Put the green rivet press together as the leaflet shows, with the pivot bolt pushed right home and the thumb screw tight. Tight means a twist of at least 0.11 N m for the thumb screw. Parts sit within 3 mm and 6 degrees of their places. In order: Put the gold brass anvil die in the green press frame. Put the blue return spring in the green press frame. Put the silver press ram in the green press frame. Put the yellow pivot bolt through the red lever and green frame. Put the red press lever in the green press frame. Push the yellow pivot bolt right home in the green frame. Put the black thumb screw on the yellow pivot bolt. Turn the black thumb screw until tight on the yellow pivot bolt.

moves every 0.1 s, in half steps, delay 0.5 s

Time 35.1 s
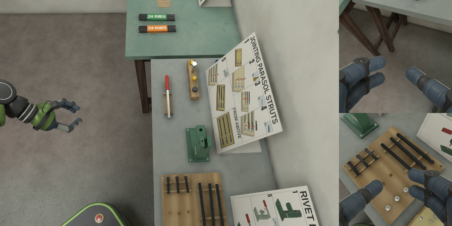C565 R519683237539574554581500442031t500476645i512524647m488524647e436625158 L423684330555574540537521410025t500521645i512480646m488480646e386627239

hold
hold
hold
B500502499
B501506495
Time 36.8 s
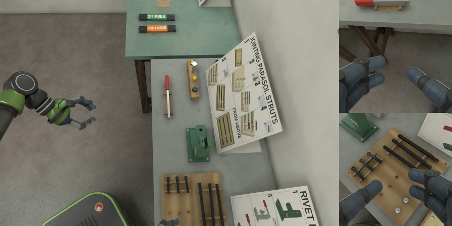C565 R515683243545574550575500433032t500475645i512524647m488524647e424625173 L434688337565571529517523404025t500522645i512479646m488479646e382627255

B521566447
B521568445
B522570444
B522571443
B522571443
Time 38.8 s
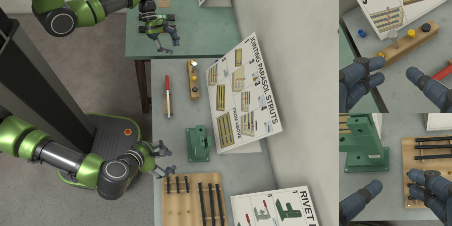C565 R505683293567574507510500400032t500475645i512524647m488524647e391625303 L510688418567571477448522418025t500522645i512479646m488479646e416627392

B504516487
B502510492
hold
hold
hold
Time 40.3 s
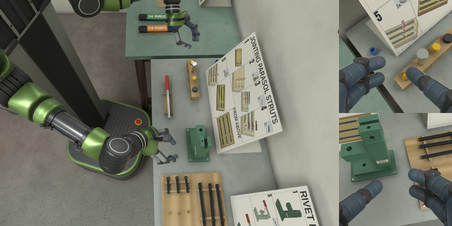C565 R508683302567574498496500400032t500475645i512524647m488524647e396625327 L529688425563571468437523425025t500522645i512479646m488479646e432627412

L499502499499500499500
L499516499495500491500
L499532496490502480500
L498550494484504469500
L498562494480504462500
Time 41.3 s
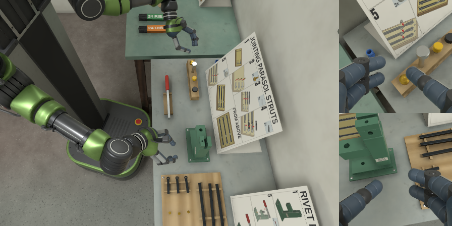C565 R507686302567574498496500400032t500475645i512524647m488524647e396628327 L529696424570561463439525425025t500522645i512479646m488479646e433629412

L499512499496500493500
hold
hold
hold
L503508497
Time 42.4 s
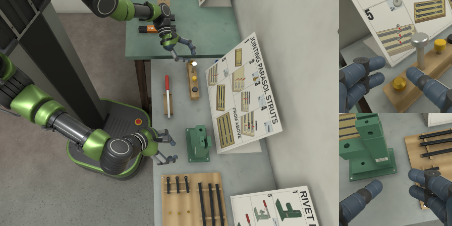C565 R507686302567574498496500400032t500475645i512524647m488524647e396628327 L529709422582534454444530422025t500522645i512479646m488479646e442631417

L499514499
hold
L499504499
hold
hold
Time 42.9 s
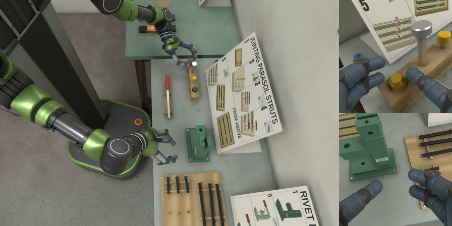C565 R507686302567574498496500400032t500475645i512524647m488524647e396628327 L531715421582534454444530422025t500522645i512479646m488479646e447631421

hold
Lt500496500i500504500m500504500
hold
Lt500496500
Lt500496500i500504500m500504500
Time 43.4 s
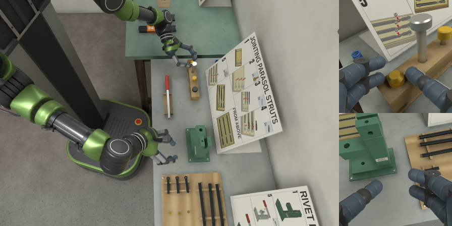C565 R507686302567574498496500400032t500475645i512524647m488524647e396628327 L531717421582534454444529422025t500521645i512479646m488479646e448631422

Lt500501500i500504500m500504500
Lm500499500
Li500504500
Li500504500
hold
Li500504500
Li500504500
Li500504500
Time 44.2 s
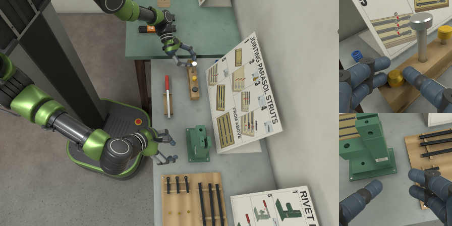C565 R507686302567574498496500400032t500475645i512524647m488524647e396628327 L532717421582534454444530422016t500518645i512486646m488483647e448631422

Li500504500
Li500499500
Lt500497499i500501499m500503499
Lt500493497i500504497m500506498
Lt500490496i500507497m500508497
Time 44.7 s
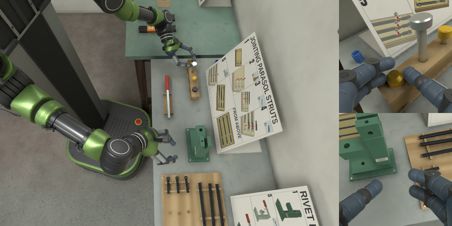C565 R507686302567574498496500400032t500475645i512524647m488524647e396628327 L532717421582534454444530422014t500518645i512491646m488482646e448631422

Lt500495499i500503499m500505499
Lt500499500i500499501m500503499
hold
hold
Lm500504499
L499498501
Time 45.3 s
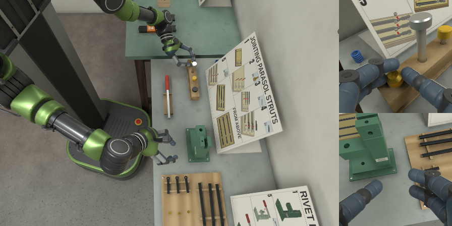C565 R507686302567574498496500400032t500475645i512524647m488524647e396628327 L531717421582534454444530422008t500515644i512497644m488483646e448631422

L499488501
L497478500
L497468500
L493464498500502500500
L469466492501506501500
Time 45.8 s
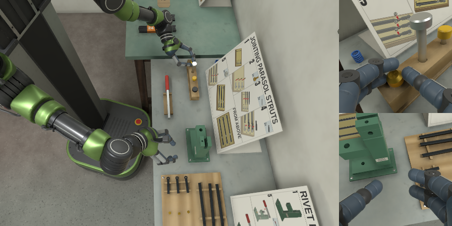C565 R507686302567574498496500400032t500475645i512524647m488524647e396628327 L531717421582534454444530422010t500516644i512496645m488483646e448631422

L442474482503512503500
L426484453504522504500
L430490423504532504500
L453496392504538504500
L480500374504538504500
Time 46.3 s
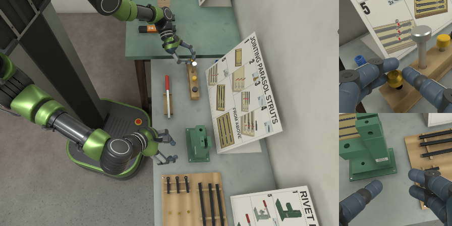C565 R507686302567574498496500400032t500475645i512524647m488524647e396628327 L531712421582535454444530423010t500516644i512496645m488483646e445631420

L499502365503532503500t500497499
R500500500 L507504360501526501500t500496499i500501500m500505499
L509506359t500495498i500502499
L509508359497506500500t500494498i500503499m500507498
L509510359496496498500t500493498i500503499m500508497
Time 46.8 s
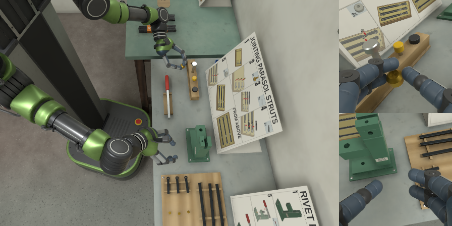C565 R507686302567574498496500400032t500475645i512524647m488524647e396628327 L519710407571539441430530435010t500516644i512496645m488483646e436630413

L509512359496490498500i500503499m500509497
L513514358497488497500
L516514358497486497500t500493498m500510497
L523514360498484494500i500502500
L528514363500482494500
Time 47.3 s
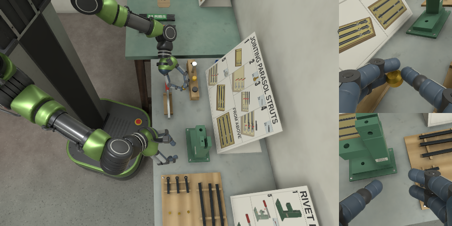C565 R507686302567574498496500400032t500475645i512524647m488524647e396628327 L521711379562540433421529445008t500515644i512497644m488482647e433630419

L531514372502482493500m500511496
L533514386503482495500
L533512410502488496500
L534510433
L530508452
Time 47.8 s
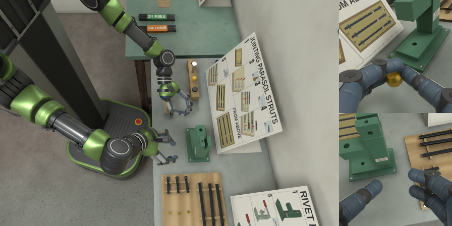C565 R507686302567574498496500400032t500475645i512524647m488524647e396628327 L525714350569537438428531438006t500514644i512500644m488482647e439631425

L525504468500498500500
L515502481t500495498i500499500
Lt500498500i500497501m500508498
Lt500499500
Lt500497500i500498501
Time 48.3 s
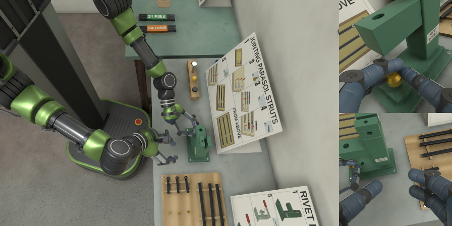C565 R508686302567574498496500400032t500475645i512524647m488524647e396628327 L532716330576535445435534432005t500514644i512501644m488482647e454631415

Lt500495498i500501500m500508497
Lt500494498
L499500501i500502499m500508497
L500504503t500494498
L500506503500500503500m500509497
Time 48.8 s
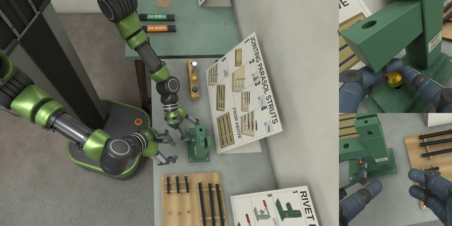C565 R507686302567574498496500400032t500475645i512524647m488524647e396628327 L534717327576535446436534431008t500516645i512499644m488483647e459630410

L501506501t500496499i500498501m500508498
L501504501t500497499m500507498
hold
hold
L499500501
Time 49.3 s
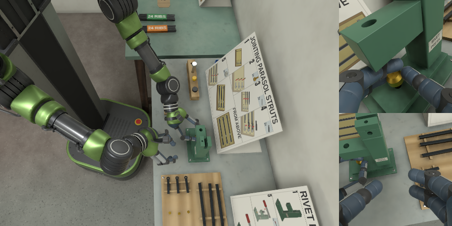C565 R507686302567574498496500400032t500475645i512524647m488524647e396628327 L535718327576536446436534431006t500515645i512500644m488483647e459629410

L497500503
L496500501
L497500500
L499500499
hold
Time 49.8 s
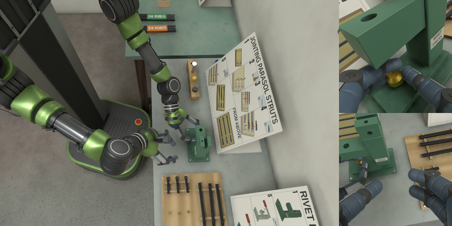C565 R507686302567574498496500400032t500475645i512524647m488524647e396628327 L535719327576537446435533431008t500516645i512499645m488483647e461629409

L500500500
L499502501
hold
L499504501
L499506501
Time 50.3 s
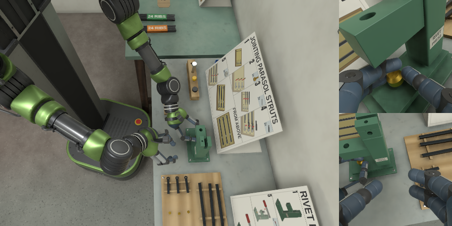C565 R507686302567574498496500400032t500475645i512524647m488524647e396628327 L535719327576537446435533431008t500516645i512499645m488483647e461629409

L499506501
L499508501
L499506501
hold
hold
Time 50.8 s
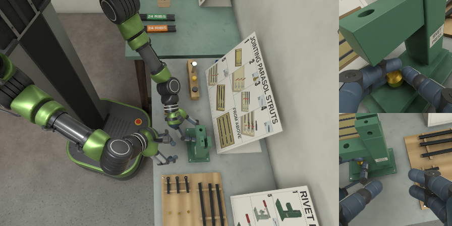C565 R507686302567574498496500400032t500475645i512524647m488524647e396628327 L535720327576537446435533431008t500516645i512499645m488483647e461629408

hold
hold
hold
Lt500498499m500503499
Lt500501500m500501500
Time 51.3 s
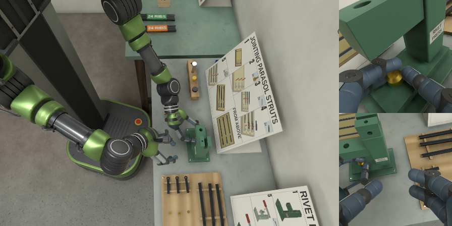C565 R507686302567574498496500400032t500475645i512524647m488524647e396628327 L535721327576536446435533431008t500516645i512499645m488483647e463628407

L499498501t500502500i500498500m500498500
Lt500503500i500497500m500497500
Lt500505500i500495500m500496500
Lt500509500i500487501m500493500
Lt500512501i500481502
Lt500512501m500498500
Lt500512501i500489501
Lt500511501
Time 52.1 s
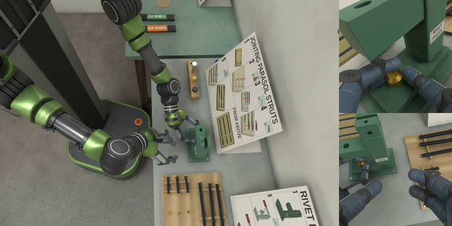C565 R507686302567574498496500400032t500475645i512524647m488524647e396628327 L535721327576537446435533431011t500517645i512497645m488481647e463628407

L494502502t500510501
L488500508t500510501
L476496518t500509502i500499500
L458492534
L448482556503502503500
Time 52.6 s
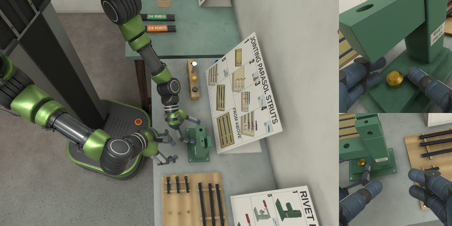C565 R507686302567574498496500400032t500475645i512524647m488524647e396628327 L535720327576536446435533431030t500524645i512479647m488475647e463628407

L447466585505504509500t500503501
L465446603509506516500t500494500
L487434618514508522500t500491499
L511430624518508527500
L526434626519506528500t500495499
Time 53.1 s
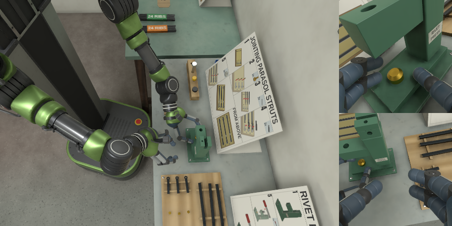C565 R508686302567574498496500400032t500475645i512524647m488524647e396628327 L533719329576536446435532431038t500532646i512476647m488476647e459630411

L539442629520502525500
L547450629517496522500
L554458628516492518500
L561466627515488514500
L567472625512486511500
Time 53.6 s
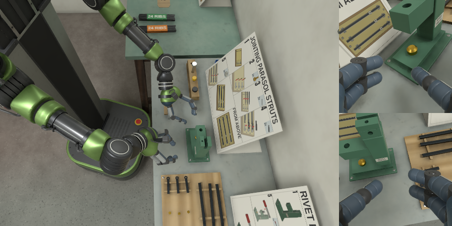C565 R507686302567574498496500400032t500475645i512524647m488524647e396628327 L526710348568548445428529436034t500527646i512476647m488476647e438630426

L572474624511486509500
L573476622509486508500
L573476622511486506500
L573476622511484506500
L573476622511484506500
